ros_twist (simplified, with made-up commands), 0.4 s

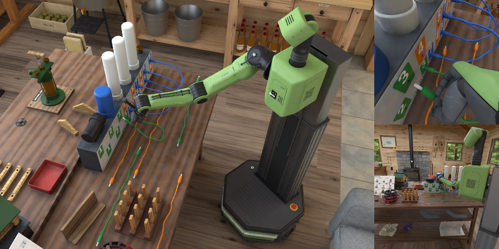R 594 -483 887, 54 -5 -84, -72 -55 -43, 0, tips 15 36 107, 19 52 108, 7 45 63, -10 43 56. Base. Camera 1115 662 2345, -39 -51 -76, -80 61 0

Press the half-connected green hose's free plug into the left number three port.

twist: {linear: {x: -0.002, y: -0.019, z: -0.006}, angular: {x: 0.13, y: 0.19, z: 0.05}}
gripper: {position: 0.000}
thumb: {thumb_x: 0.000, thumb_y: 0.000, thumb_z: 0.000}
index: {index_x: 0.000, index_y: 0.000, index_z: 0.000}
middle: {middle_x: 0.000, middle_y: 0.000, middle_z: 0.000}
ring: {ring_x: 0.000, ring_y: 0.000, ring_z: 0.000}
cmd_vel: {linear: {x: 0.000, y: 0.000}, angular: {z: 0.000}}
